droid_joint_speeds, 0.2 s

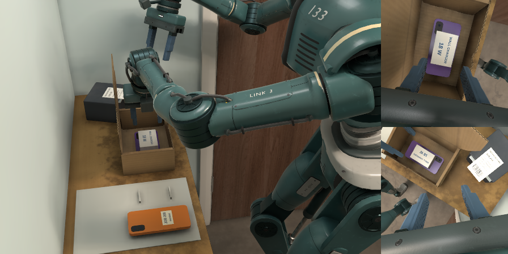R joints 34 46 -15 106 69 -101 -26, 477 -280 992, 23 32 -92, 83 -55 1, 55. L joints 71 2 -85 68 74 -72 -12, 491 -101 883, 5 -25 -97, -98 -21 0, 56. Torso joints 432. Base. Camera 322 872 1571, 4 -81 -59, -100 -5 0

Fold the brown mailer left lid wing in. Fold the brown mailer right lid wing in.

[0.69, -0.14, -0.59, -0.56, 0.16, -0.09, -0.59, 0.64, 0.01, 0.90, 0.28, 1.18, 0.09, 0.15, 0.18, 0.63, -0.004, 0.000, 0.000, 0.00]
